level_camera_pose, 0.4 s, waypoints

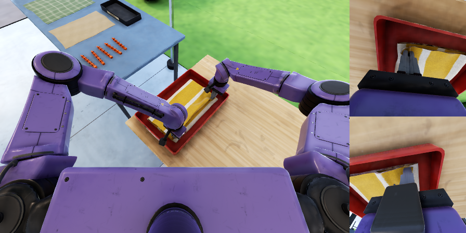R 227 640 441, 1 100 0, 74 -1 -67, 0. L 0 625 204, 0 100 0, -74 0 67, 4. Base. Head 0 64. Camera 666, 0 90 44, 100 0 0
R557660360501600500574499433000 L500656301500600500426500567004 B500500500 E500500

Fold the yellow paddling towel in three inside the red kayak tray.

R557661360501600500574499433000 L499654302500600500426500567005
